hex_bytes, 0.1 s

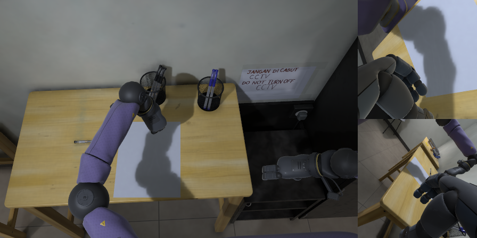R 283 896 321, -14 96 23, -99 -15 2, 60, tips 17 2 105, 26 78 107, 7 78 107. L -80 898 512, 10 78 62, -47 -52 72, 17, tips 13 -3 105, 26 -36 98, 7 -36 98. Camera 1012, -1 87 50, 100 1 0

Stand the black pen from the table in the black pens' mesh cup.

8008008008008008004748008008008008008008008008008F07FA7E484A8728B1C8F800800800800800800800800800
